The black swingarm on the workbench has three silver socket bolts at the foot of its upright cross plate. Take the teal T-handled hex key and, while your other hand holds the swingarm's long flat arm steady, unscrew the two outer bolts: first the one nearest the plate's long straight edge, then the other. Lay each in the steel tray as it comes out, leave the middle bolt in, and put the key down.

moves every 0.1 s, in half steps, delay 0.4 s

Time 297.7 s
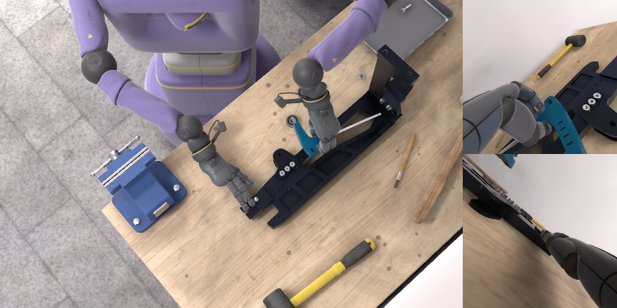C570 R477921374523591466549459423026t551588563i526630585m507630585e394881449 L535888395489599493448501586011t517475605i526448606m507448606e574855477

Ri496487513m496487512 L504494505
Ri496487513m496487512 L502496504
Ri496487513m496487512 L501496506
Ri496487513m496487512 L499492507
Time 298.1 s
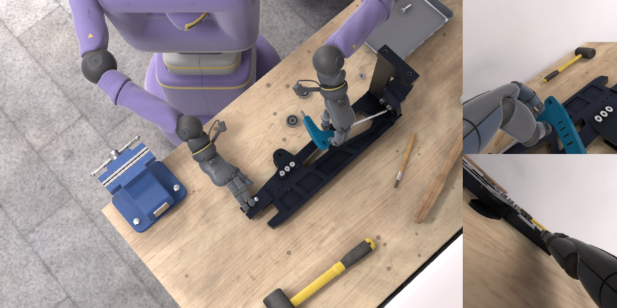C570 R477921374523591466549459423026t551588563i526630585m507630585e394881449 L539883395480597487446500584011t517475605i526448606m507448606e578857483

Ri496487513m496487512 L499490507
Ri496487513m496487512 L498490505
Ri496487513m496487512
Ri496487513m496487512 L497498499503498496500
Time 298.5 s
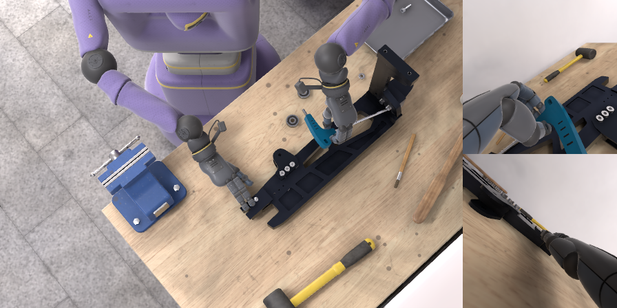C570 R477921374523591466549459423026t551588563i526630585m507630585e394881449 L540883397480597487446500584011t517475605i526448606m507448606e578857484

Ri496487513m496487512 L497508493506494493500
Ri496487513m496487512 L497520484510490489500
Ri496487513m496487512 L499528480513488485500
Ri496487513m496487512 L502530481513488485500
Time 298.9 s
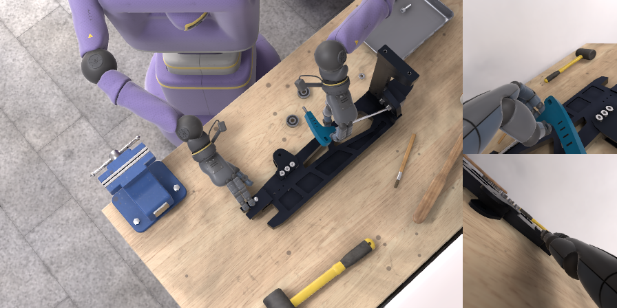C570 R477921374523591466549459423026t551588563i526630585m507630585e394881449 L540882397481597488445500584011t517475605i526448606m507448606e578857484

Ri496487513m496487512 L502530486510492484500
Ri496487513m496487512 L496530497507498483500
Ri496487512m496487512 L495522503505502487500
Ri496487512m496487512
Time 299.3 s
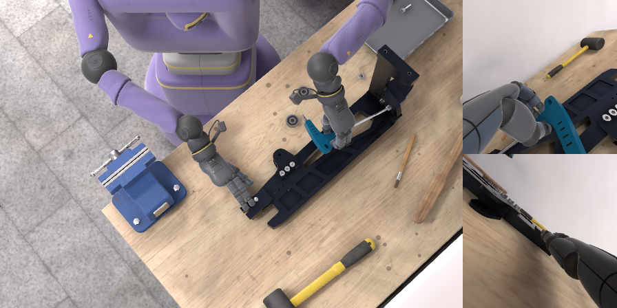C570 R477921374523591466549459423026t551588563i526630585m507630585e394881449 L540888393491599494439499579011t517475605i526448606m507448606e574855477

Ri496487512m496487512
Ri496487513m496487512
Ri496486513m496487512
Ri496486513m496487512 L499502503496500495500
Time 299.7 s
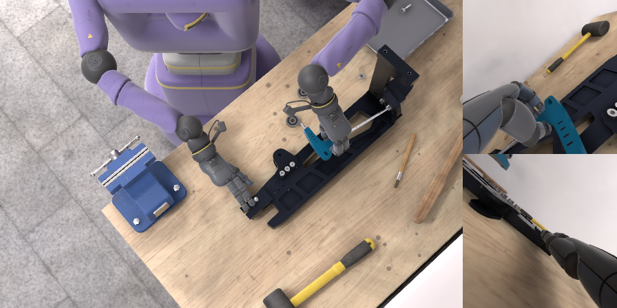C570 R477921374523591466549459423026t551588563i526630585m507630585e394881449 L540893392500600498439502579011t517475605i526448606m507448606e572855474

Ri496486513m496487513 L497508504486500489500
Ri496486513m496487513 L499508503471498481500e509506509
Ri496486513m496487513 L501498502455492475500e507508510
Ri496486513m496487513 L501488502442488470500
Ri496486513m496487513 L503486501436486468500
